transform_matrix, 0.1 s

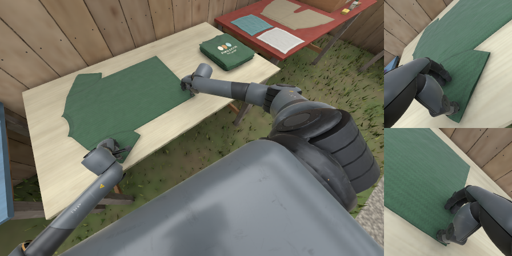R 652 -315 817, 1 0 -100, 99 15 1, 50, tips 17 14 123, 27 79 124, 6 80 124, -16 80 121. L 475 165 817, 1 1 -100, -99 -12 -1, 49, tips 17 -14 124, 27 -80 125, 6 -80 125, -16 -80 121. Base. Camera 106 -32 1451, 42 -24 -87, -50 -87 0
right matrix: -0.152 0.988 0.008 0.652 0.988 0.152 -0.001 -0.315 -0.002 0.008 -1.000 0.817; gripper: 0.050; thumb: 0.017 0.014 0.123; index: 0.027 0.079 0.124; middle: 0.006 0.080 0.124; ring: -0.016 0.080 0.121
left matrix: 0.119 -0.993 0.011 0.475 -0.993 -0.119 0.012 0.165 -0.011 -0.012 -1.000 0.817; gripper: 0.049; thumb: 0.017 -0.014 0.124; index: 0.027 -0.080 0.125; middle: 0.006 -0.080 0.125; ring: -0.016 -0.080 0.121
base: 0.000 0.000 0.000

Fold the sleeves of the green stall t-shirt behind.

right matrix: -0.152 0.988 0.005 0.652 0.988 0.152 -0.001 -0.315 -0.002 0.005 -1.000 0.814; gripper: 0.048; thumb: 0.017 0.016 0.123; index: 0.027 0.077 0.125; middle: 0.006 0.078 0.125; ring: -0.016 0.078 0.121
left matrix: 0.119 -0.993 0.006 0.475 -0.993 -0.119 0.013 0.165 -0.012 -0.007 -1.000 0.814; gripper: 0.048; thumb: 0.017 -0.016 0.123; index: 0.027 -0.077 0.125; middle: 0.006 -0.078 0.124; ring: -0.016 -0.078 0.121
